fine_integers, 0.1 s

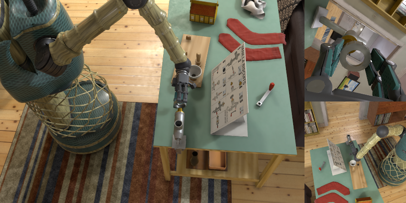R 627 -528 143, -35 -94 1, 24 -8 97, 56. Base. Camera 416 -1280 1489, 5 51 -86, 97 -25 -9
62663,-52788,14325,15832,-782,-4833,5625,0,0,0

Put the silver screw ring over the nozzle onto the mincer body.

62679,-52806,13403,15827,-780,-4837,4645,-1,-10,-3
